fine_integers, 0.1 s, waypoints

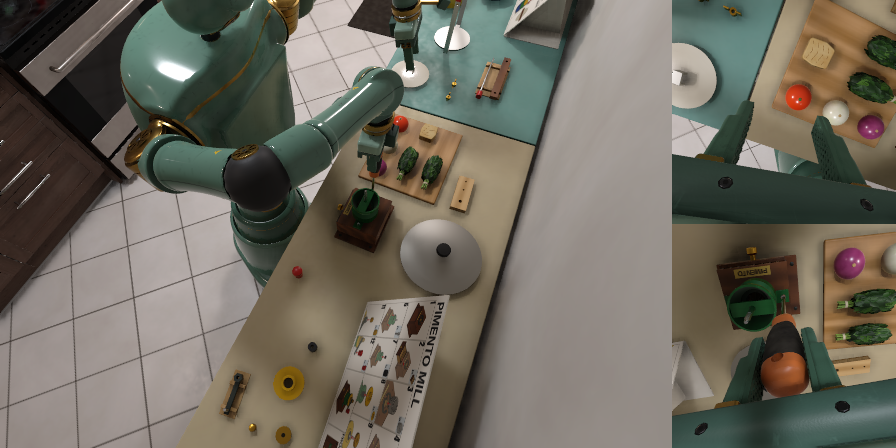R 420 -1 243, 1 1 -100, -10 99 1, 33. L 390 352 238, 23 3 -97, 15 -99 0, 55. Base. Camera 576 -478 940, -22 38 -90, 91 41 -5
41954,-93,24312,-1563,31241,104,3250,38980,35203,23755,-30945,-2264,-3588,5521,0,0,0

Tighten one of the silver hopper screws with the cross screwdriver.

41942,-154,23668,-2517,31185,108,2288,38977,35196,23747,-30962,-2138,-3565,5521,1,-4,12
